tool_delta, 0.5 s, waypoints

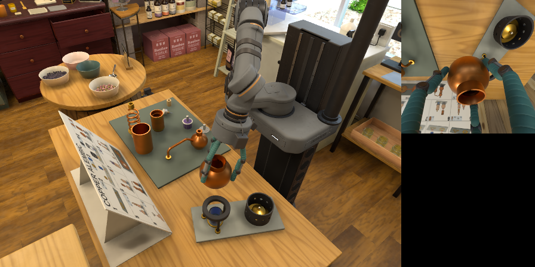R 54 652 547, -22 96 -16, 96 18 -23, 97. Base. Camera 1641, 1 67 74, 100 -1 0

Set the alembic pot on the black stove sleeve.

R476624489486489472491 B500499500
